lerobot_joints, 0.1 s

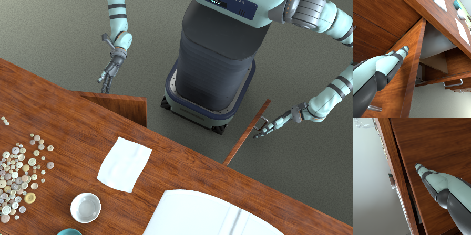R joints 1 55 -32 105 -108 -40 -37, 462 -281 758, 60 52 61, 75 -9 -66, 25, tips 47 87 62, 23 121 81, 4 129 85. L joints -19 65 -2 118 134 -41 39, 340 267 746, -6 -98 -17, -82 -5 57, 25, tips 46 -87 62, 23 -120 81, 4 -129 85. Torso joints 146. Camera 981 136 2067, -34 -10 -93, -43 90 6
{"right_j1.pos": 1.4, "right_j2.pos": 54.7, "right_j3.pos": -31.8, "right_j4.pos": 104.6, "right_j5.pos": -107.7, "right_j6.pos": -40.3, "right_j7.pos": -37.2, "right_grip.pos": 31, "right_thumb_x.pos": 47.0, "right_thumb_y.pos": 87.1, "right_thumb_z.pos": 62.3, "right_index_x.pos": 22.8, "right_index_y.pos": 120.9, "right_index_z.pos": 81.1, "right_middle_x.pos": 3.7, "right_middle_y.pos": 128.9, "right_middle_z.pos": 85.4, "left_j1.pos": -18.9, "left_j2.pos": 65.0, "left_j3.pos": -1.9, "left_j4.pos": 117.9, "left_j5.pos": 134.1, "left_j6.pos": -40.6, "left_j7.pos": 38.8, "left_grip.pos": 31, "left_thumb_x.pos": 46.5, "left_thumb_y.pos": -87.0, "left_thumb_z.pos": 62.5, "left_index_x.pos": 22.7, "left_index_y.pos": -120.0, "left_index_z.pos": 81.1, "left_middle_x.pos": 3.8, "left_middle_y.pos": -129.2, "left_middle_z.pos": 85.5, "t1.pos": 146.4}

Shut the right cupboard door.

{"right_j1.pos": 4.0, "right_j2.pos": 50.1, "right_j3.pos": -29.1, "right_j4.pos": 103.9, "right_j5.pos": -105.6, "right_j6.pos": -33.6, "right_j7.pos": -42.1, "right_grip.pos": 31, "right_thumb_x.pos": 47.1, "right_thumb_y.pos": 87.1, "right_thumb_z.pos": 62.3, "right_index_x.pos": 22.8, "right_index_y.pos": 120.9, "right_index_z.pos": 81.1, "right_middle_x.pos": 3.4, "right_middle_y.pos": 129.3, "right_middle_z.pos": 85.0, "left_j1.pos": -19.0, "left_j2.pos": 65.1, "left_j3.pos": -1.7, "left_j4.pos": 118.1, "left_j5.pos": 134.2, "left_j6.pos": -40.5, "left_j7.pos": 38.8, "left_grip.pos": 30, "left_thumb_x.pos": 47.0, "left_thumb_y.pos": -86.9, "left_thumb_z.pos": 63.0, "left_index_x.pos": 22.7, "left_index_y.pos": -120.1, "left_index_z.pos": 81.0, "left_middle_x.pos": 3.7, "left_middle_y.pos": -128.6, "left_middle_z.pos": 86.0, "t1.pos": 145.5}
